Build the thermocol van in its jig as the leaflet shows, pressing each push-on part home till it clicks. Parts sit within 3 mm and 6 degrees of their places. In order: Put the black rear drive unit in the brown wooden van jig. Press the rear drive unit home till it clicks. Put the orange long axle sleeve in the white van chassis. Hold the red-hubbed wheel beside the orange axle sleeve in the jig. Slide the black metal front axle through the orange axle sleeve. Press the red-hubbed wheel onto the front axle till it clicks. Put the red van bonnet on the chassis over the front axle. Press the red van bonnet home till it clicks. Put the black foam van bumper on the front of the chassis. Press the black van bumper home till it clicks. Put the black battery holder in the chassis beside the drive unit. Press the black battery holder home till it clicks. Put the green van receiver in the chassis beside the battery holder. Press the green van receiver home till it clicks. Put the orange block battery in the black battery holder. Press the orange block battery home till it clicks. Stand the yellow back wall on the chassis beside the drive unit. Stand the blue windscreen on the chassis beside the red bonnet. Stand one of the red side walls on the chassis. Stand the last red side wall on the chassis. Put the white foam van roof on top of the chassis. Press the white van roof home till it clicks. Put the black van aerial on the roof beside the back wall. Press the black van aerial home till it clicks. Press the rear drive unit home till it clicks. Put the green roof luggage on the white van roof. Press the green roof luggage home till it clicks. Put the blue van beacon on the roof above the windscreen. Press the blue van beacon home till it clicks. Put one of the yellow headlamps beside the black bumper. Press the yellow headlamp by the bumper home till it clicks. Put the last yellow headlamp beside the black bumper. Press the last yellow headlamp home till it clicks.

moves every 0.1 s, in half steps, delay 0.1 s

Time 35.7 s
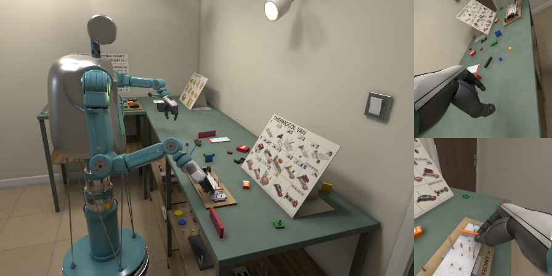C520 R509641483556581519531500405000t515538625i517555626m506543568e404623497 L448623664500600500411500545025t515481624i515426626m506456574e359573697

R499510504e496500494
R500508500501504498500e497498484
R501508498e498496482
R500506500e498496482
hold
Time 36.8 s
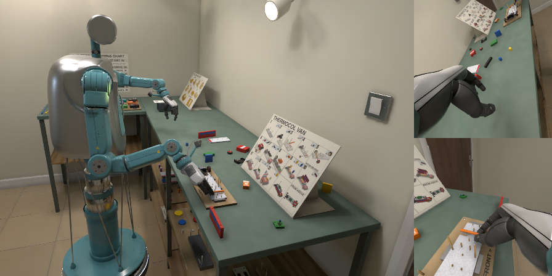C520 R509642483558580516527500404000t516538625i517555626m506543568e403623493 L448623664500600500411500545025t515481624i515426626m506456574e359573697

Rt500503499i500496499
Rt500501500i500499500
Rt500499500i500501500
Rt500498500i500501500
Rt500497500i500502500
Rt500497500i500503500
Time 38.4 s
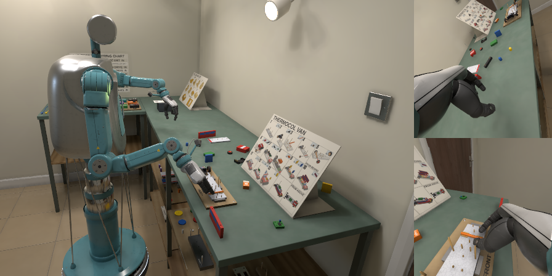C520 R509640483558580516527500404005t515531624i516559625m506543573e404622493 L448623664500600500411500545025t515481624i515426626m506456574e359573697

Rt500502500i500499500m500500501
Rt500500501i500503501m500500502
hold
R500494500t500494500i499507500
R500478500t500489500i499511500
R501462503499498502500t500487500i499513500
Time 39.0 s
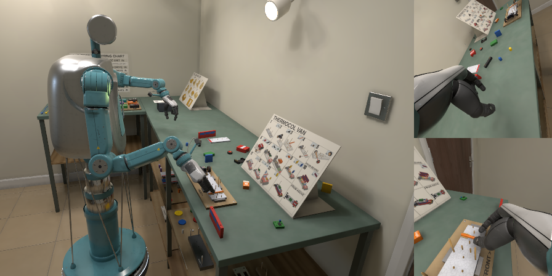C520 R509638483558580516527500404008t515530625i515564625m506543574e405622493 L448623664500600500411500545025t515481624i515426626m506456574e359573697

R502454505499492504500
R504454514497486508500i500505500
R505468527496478511500e528488474
R508484539495470515500
R510492544492468516500
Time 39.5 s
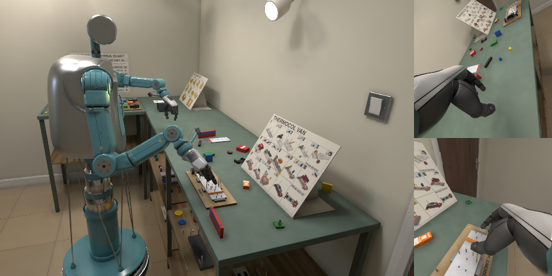C520 R510629488550584521539500408025t515519625i515575626m506543574e411620488 L448623664500600500411500545025t515481624i515426626m506456574e359573697

R510494544490468516500
R510496544490468516500
R510496544490468516500
R509496546490468516500
R509498546489468513500
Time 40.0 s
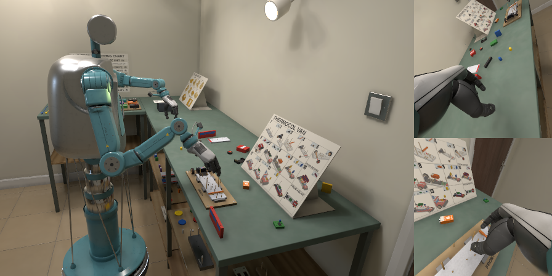C520 R512627500530592525564500424026t515519625i515575626m506543574e420617485 L448623664500600500411500545025t515481624i515426626m506456574e359573697

R509498546487468512500
R509498546487468512500
R509500546486468510500
R509500546486468510500
R509500548486468510500
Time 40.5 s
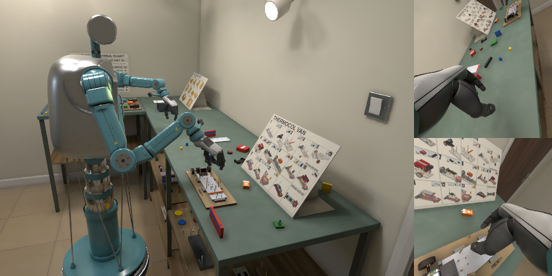C520 R514628512513597519584500446026t515519625i515575626m506543574e429613486 L448623664500600500411500545025t515481624i515426626m506456574e359573697

R509500548485468507500
R509500548485468505500
R509500548485468505500
R508500549483468505500
R506502549482468504500
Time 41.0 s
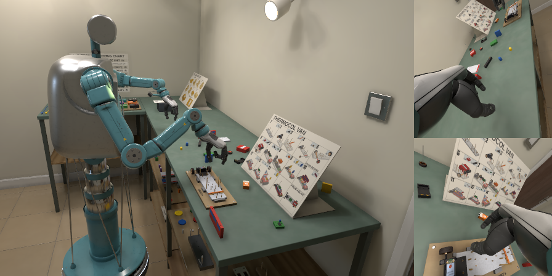C520 R516628525502600507596500473026t515519625i515575626m506543574e438610489 L448623664500600500411500545025t515481624i515426626m506456574e359573697

R506502549482468502500
R506504549484468503500
R506504549483468500500
R507502547484468498500
R505502546484468498500e523486514
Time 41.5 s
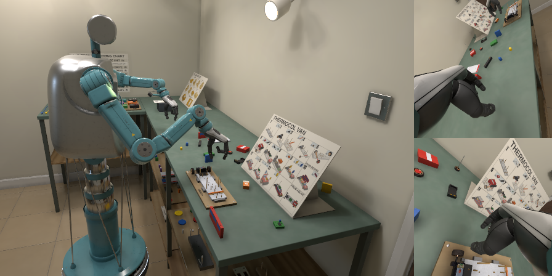C520 R517629537500599490600500503026t515519625i515575626m506543574e444607494 L448623664500600500411500545025t515481624i515426626m506456574e359573697

R503504539485474499500e519488513
R501502522492486499500
hold
R500500500
hold
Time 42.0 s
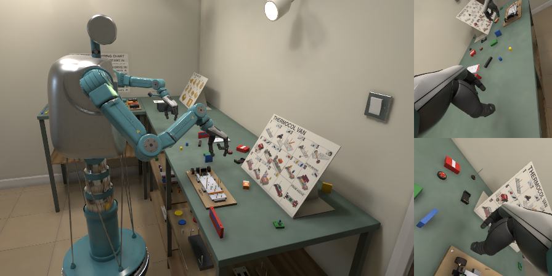C520 R518629543503598482598500518026t515519625i515575626m506543574e447605496 L448623663500600500411500545025t515481624i515426626m506456574e359573697

R502502507498496499500
R503504527492482497500
R504504542485472495500
R504504548483468494500
R502506547483468494500
